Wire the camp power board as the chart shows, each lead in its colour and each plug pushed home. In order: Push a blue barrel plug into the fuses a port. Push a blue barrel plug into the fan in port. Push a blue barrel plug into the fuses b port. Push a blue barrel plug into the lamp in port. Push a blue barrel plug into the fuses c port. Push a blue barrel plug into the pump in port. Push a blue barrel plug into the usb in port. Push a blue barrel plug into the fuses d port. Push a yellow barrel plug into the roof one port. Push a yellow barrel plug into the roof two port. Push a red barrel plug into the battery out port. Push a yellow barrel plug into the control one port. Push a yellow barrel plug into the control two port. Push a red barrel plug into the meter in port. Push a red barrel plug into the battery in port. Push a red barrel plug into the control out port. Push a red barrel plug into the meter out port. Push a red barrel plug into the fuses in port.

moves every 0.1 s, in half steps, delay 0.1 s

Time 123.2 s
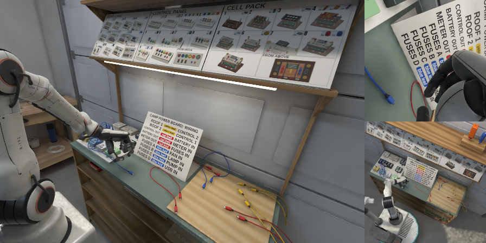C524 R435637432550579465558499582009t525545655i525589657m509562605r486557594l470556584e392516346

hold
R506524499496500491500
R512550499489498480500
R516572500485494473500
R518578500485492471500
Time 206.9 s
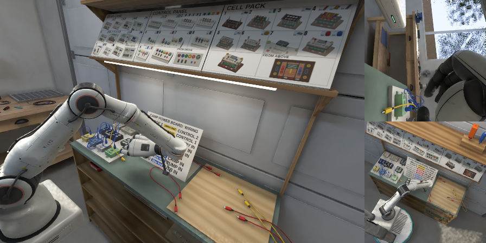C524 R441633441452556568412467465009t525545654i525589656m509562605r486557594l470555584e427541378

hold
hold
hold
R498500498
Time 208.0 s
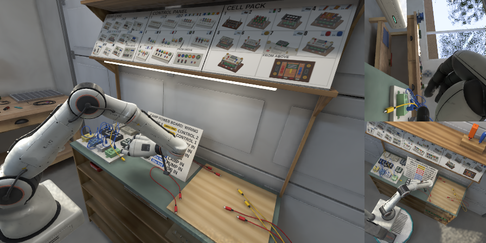C524 R442633440453557567412467466009t525545654i525589656m509562605r486557594l470555584e428540377

B499463500
R502500498 B499456499
B498449499
B498443500
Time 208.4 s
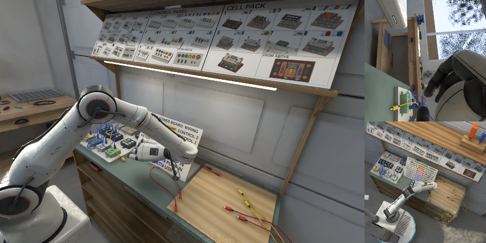C524 R455633431453557567412467466009t525545654i525589656m509562605r486557594l470555584e440540369

B498438500
B498435499
R500498498 B497433499
B497431499
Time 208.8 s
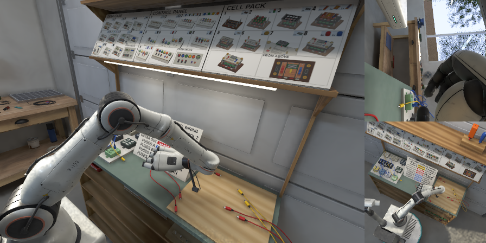C524 R477633416453557567412467466009t525545654i525589656m509562605r486557594l470555584e462540353

B498433499
B498435499
B498438500
B498443500
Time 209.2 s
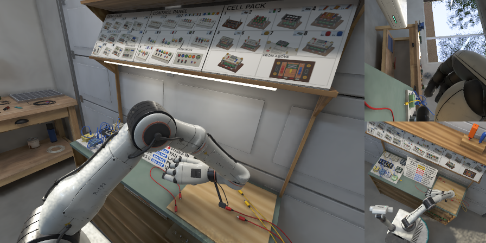C524 R501633398453557568412467466009t525545654i525589656m509562605r486557594l470555584e486540336

B498450499
B498456499
B499465500
B499473500
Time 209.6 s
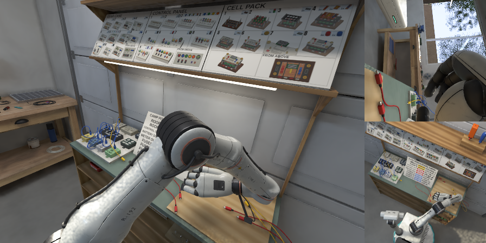C524 R520633385453557568412467466009t525545654i525589656m509562605r486557594l470555584e505540322

B499482500
hold
hold
hold
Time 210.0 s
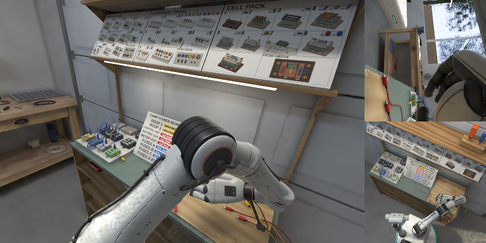C524 R527633380453556568412467466009t525545654i525589656m509562605r486557594l470555584e512540318

hold
hold
R525500500498500499500
R552502504497500495500
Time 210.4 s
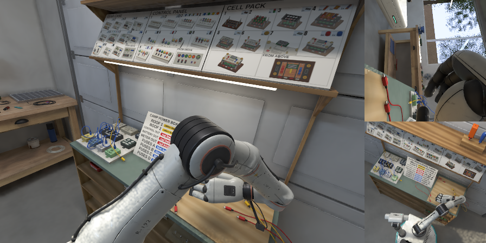C524 R526633380453557568412467466009t525545654i525589656m509562605r486557594l470555584e512540318

R573504506494500493500
R582506508494502491500
R586506509493502489500
R586504509495502487500
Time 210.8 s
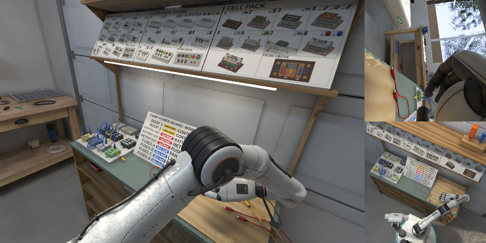C524 R541634381455561565410470467009t525545654i525589656m509562605r486557594l470555584e518548319

R586504507494502485500
R584504507494504483500
R582502508496504482500
R578502507496504482500
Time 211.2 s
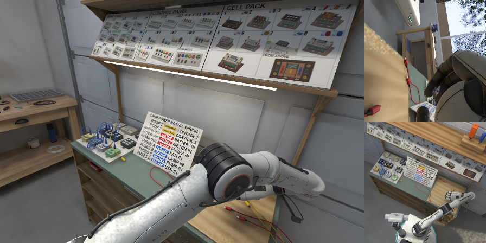C524 R561636383462568562408477469009t525545654i525589656m509562605r486557594l470555584e526559321

R576502507496504481500
R574502508497504478500
R567500507497504480500
R563500506497504480500
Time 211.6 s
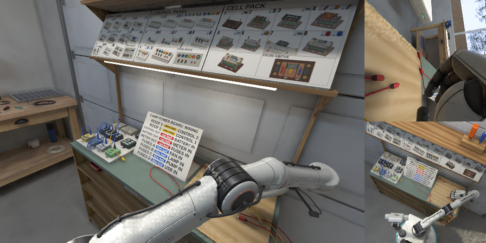C524 R577638385472575560405488470009t525545654i525589656m509562605r486557594l470555584e532570323

R553500506498504482500
R540498505499504486500
R523496503
R510496500501502496500
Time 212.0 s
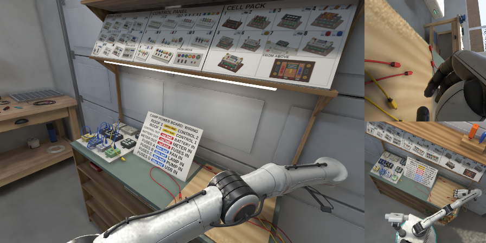C524 R589639386481578559404498472009t525545654i525589656m509562605r486557594l470555584e535580324

hold
hold
hold
hold
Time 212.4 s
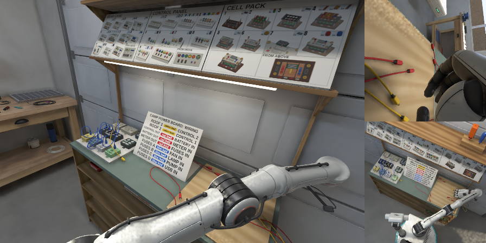C524 R590639386483578560404500473009t525545654i525589656m509562605r486557594l470555584e536581323

R496496501
hold
hold
hold
R494510501506498501500
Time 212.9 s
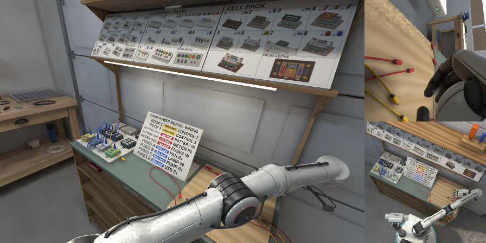C524 R590638386483578560404500473009t525545654i525589656m509562605r486557594l470555584e536581323

R493524504513496503500
R489534505518496506500
R487538505522496505500
R487542505524498505500
